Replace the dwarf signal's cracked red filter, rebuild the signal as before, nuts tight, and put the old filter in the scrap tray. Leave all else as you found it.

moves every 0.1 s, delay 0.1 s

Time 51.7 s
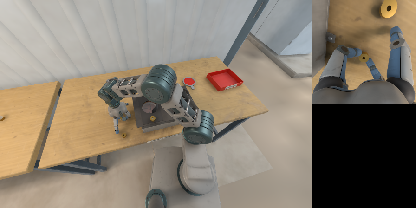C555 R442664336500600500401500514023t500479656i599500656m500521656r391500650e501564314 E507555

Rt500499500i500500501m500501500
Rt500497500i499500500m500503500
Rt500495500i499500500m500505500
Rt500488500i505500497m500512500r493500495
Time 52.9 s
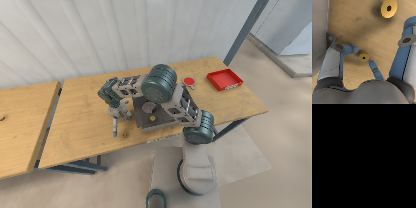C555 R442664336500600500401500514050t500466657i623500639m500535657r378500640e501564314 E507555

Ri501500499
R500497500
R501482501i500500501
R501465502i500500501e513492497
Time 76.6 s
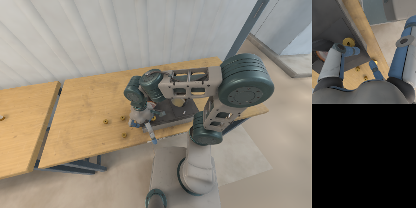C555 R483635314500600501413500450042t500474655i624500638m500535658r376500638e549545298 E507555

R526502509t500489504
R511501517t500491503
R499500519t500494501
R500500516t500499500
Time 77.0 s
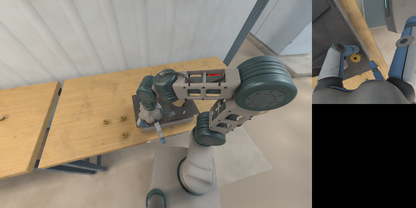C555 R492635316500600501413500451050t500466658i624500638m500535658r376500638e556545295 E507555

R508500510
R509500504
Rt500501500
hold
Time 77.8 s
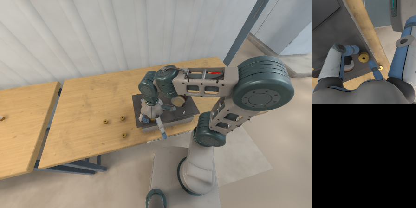C555 R494635321500600501413500451035t500474658i624500638m500527658r376500638e556545296 E507555

Rt500507497i497500502m500489496r502500502
Rt500510495i494500505m500484492r506500505
Rt500512495i493500506m500482492r507500506
R500499501t500511495i493500505r507500506
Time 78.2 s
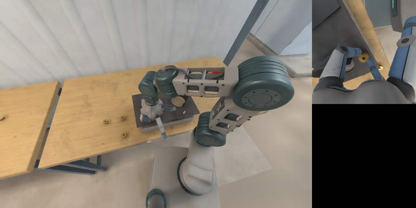C555 R494635321500600501413500451025t500478657i621500641m500522657r379500641e556545296 E507555

Ri493500505r507500505
Ri493500505r507500505
Ri493500505r507500505
Ri493500505r507500505
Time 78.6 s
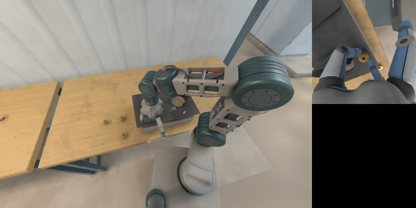C555 R494635321500600500413500451024t500478657i612500647m500522657r388500647e556545296 E507555

Ri493500504r507500505
R500498500i493500504
R500489500i492500504r502500501
R498479499i493500504r498500499
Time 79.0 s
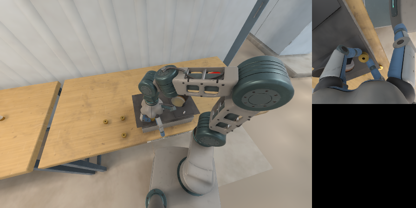C555 R494635321500600500413500451024t500478657i604500652m500522657r394500653e557545295 E507555

R487479496500499500500
R473484492i496500502r500500499
R460491489500498500500r499500499
R453497487500497500500
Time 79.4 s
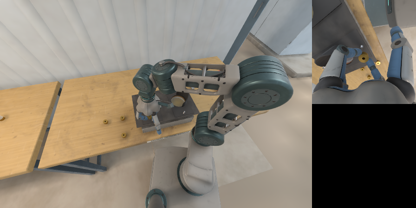C555 R486627319500600501413500450024t500478657i598500656m500522657r393500652e551545297 E507555

R450500485500497500500r504500502
R449500485500497500500
R450500486500497500500
R451501486500497501500r505500502
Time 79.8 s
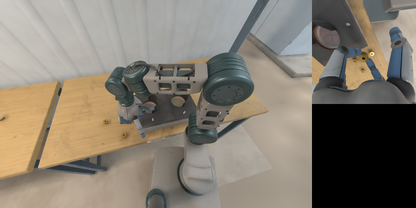C555 R468626314501600500415501447024t500478657i597500656m500522657r395500652e536546300 E507555

R453505486500498501500
R456510487500498501500m500483492r505500502
R460520488500498501500
R465530490500498501500
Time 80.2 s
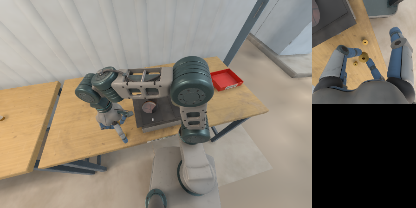C555 R445630307501600500418501443024t500478657i597500656m500522657r401500655e513550300 E507555

R469538491500498501500
R471541492500498501500
R472542492
R473542492500498501500
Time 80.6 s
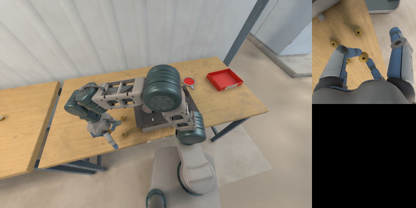C555 R432646303501600500419501441024t500478657i597500656m500521657r402500655e497556299 E507555

R478540494
R484535496
R492524498
R498513500
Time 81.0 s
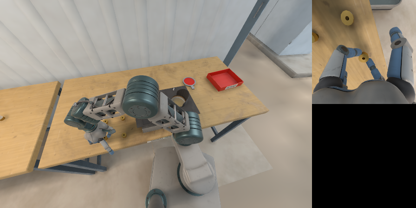C555 R423662300501600500420500440024t500478657i597500656m500521657r402500655e486563298 E507555

R501505500
Rt500508497m500487494
Rt500503499m500496498
Rt500499500m500501500
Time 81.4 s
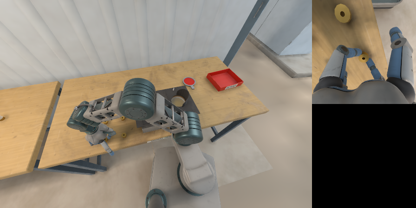C555 R423664300500600500420500440025t500478657i597500656m500522657r402500655e486563298 E507555

Rt500497500m500503500
Rt500495500m500505500
Rt500488500i513500493m500512500r488500494
Rt500490500i518500490m500510500r482500489
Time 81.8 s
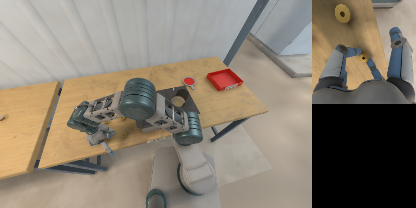C555 R423664300500600500420500440033t500474657i597500656m500526657r402500655e486563298 E507555

Ri520500488r485500491
Ri514500490r486500490
Ri509500493r491500493
Ri506500494r492500494
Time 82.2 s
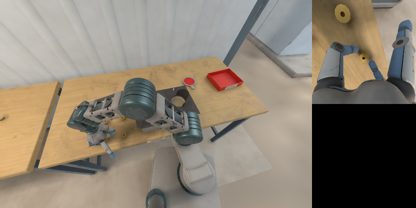C555 R423664300500600500420500440050t500465657i618500644m500534657r384500644e486563298 E507555

Ri505500496r494500495
hold
Ri502500498
hold
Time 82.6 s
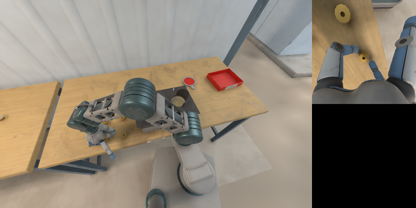C555 R423664300500600500420500440050t500465657i623500639m500535657r377500639e486563298 E507555

R501497501t500493501m500507501
R505482503500504500500t500481501m500519501
R510465507500509500500t500470500m500530500
R518456511500514500500t500470500m500531500
R523455515500518499500
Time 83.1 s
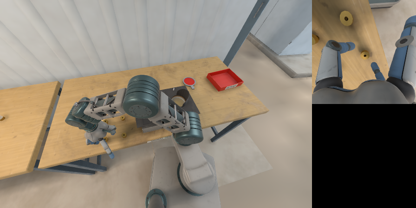C555 R426654302499600500415500447094t500442658i624500638m500555658r376500638e494558299 E507555

R525455516500521499500
R525455517500522499500
R526455517500521499500
R527457517500522499500
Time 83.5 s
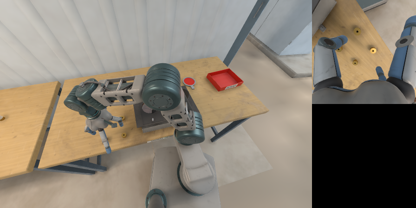C555 R436635309500600500403500475124t500428658i624500638m500571658r376500638e507551301 E507555

R530464519500525500500m500501500
R534473522500528500500
R539484526499532499500
R542493528499535499500
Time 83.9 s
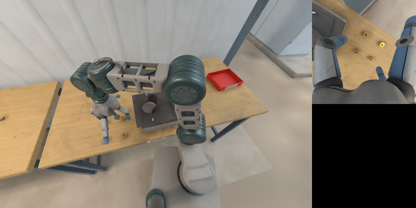C555 R450621318499600500401499513124t500428658i624500638m500572658r376500638e522547302 E507555

R545498529500537499500
R546500529500538500500
R546500529500538500500
R545501529500538499500e530499501
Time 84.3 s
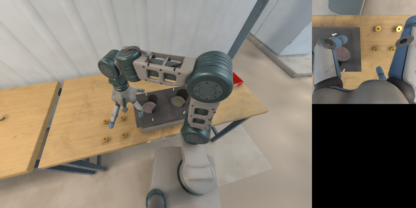C555 R469620330499600500423500563124t500428658i624500638m500572658r376500638e536546302 E507555

R545503529500538499500e527500500
R543507527500535500500
R532516521500526500500
R519526513500516499500
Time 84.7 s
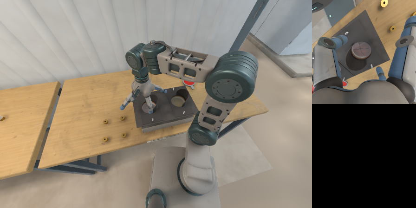C555 R487622342499600500466500594124t500428658i624500638m500572658r376500638e546545301 E507555

R509531506500508499500
R502528502t500505500m500495500
R500517500t500511500m500489500
Rt500511500
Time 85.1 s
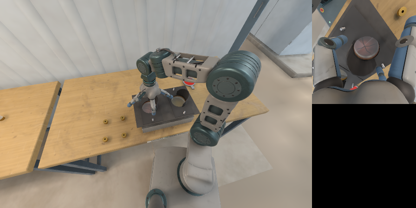C555 R491634344500600499476501597120t500431658i624500638m500570658r376500638e544546303 E507555

Rt500511500m500489500
Rt500510500m500489500
Rt500505499i499500500m500491499r501500501
Rt500514498i497500503m500476497r505500505
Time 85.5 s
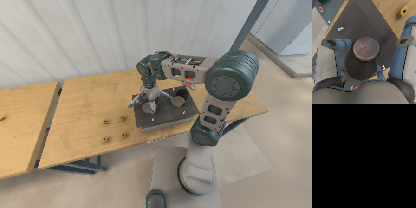C555 R490635344500600500476500597100t500442658i624500638m500560658r376500638e544546303 E507555

Rt500524495i493500506m500462491r507500506
Rt500526494m500459489
Rt500529494i493500505m500457488r507500505
Rt500528494i493500505r507500505
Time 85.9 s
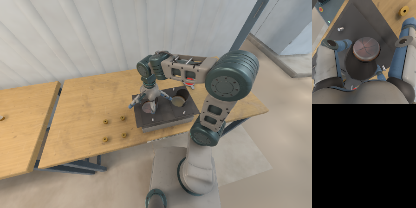C555 R490635344500600500476500597096t500444657i618500643m500559658r383500644e545546303 E507555

Ri493500505r507500505
Ri493500505r507500505
Ri493500505r507500505
Ri493500504r507500504
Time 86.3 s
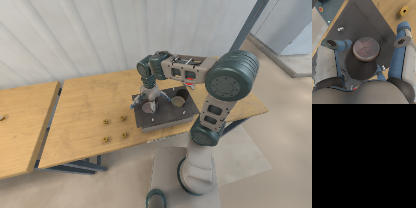C555 R490635344500600500476500597096t500444657i610500649m500559658r391500650e545546303 E507555

R500498500i493500504r506500504
R500492499
R500485499i495500503r504500502
R500482500i496500502r501500500
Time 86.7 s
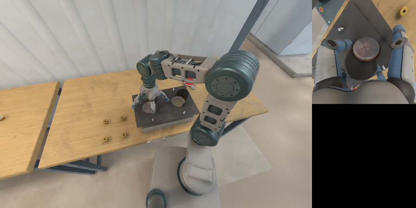C555 R490633344500600500476500597096t500444657i603500653m500559658r397500654e545546302 E507555

R500481502
R496483513r501500500
R491485526i498500501r503500501
R486492540
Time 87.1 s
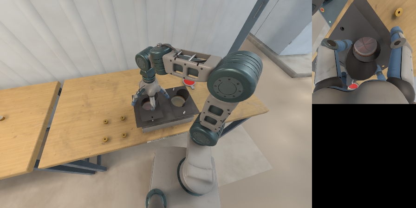C555 R489625348500600500475500597096t500444657i599500655m500559658r399500654e543546305 E507555

R484497547r503500501
R484500549
R483500550
R483500550
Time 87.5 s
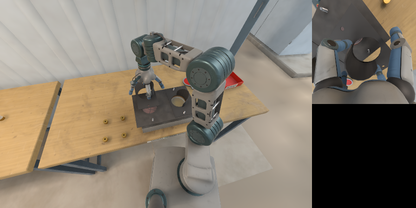C555 R483624367501600499476501597096t500444657i598500656m500559658r402500655e530551318 E507555

R483500550
R483499550
R483500549
R484506543
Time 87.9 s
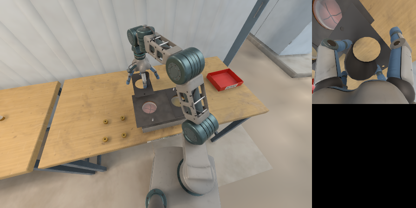C555 R476624389501600499475501597096t500444657i598500656m500559658r403500655e517562334 E507555

R487512536
R491522523
R495532512
R498539505e499504502
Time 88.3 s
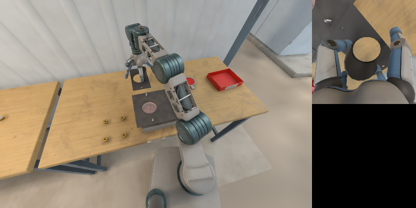C555 R471631402501600499475501597096t500444657i598500656m500559658r403500655e510571342 E507555

R500542501e501502501
R500543499e501504502
R500541499
R500536500
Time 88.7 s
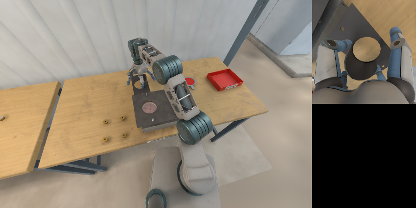C555 R471650402501600499476501597096t500444657i598500656m500559658r403500655e509574343 E507555

R500529500
R501519500
R501511500
R500504499
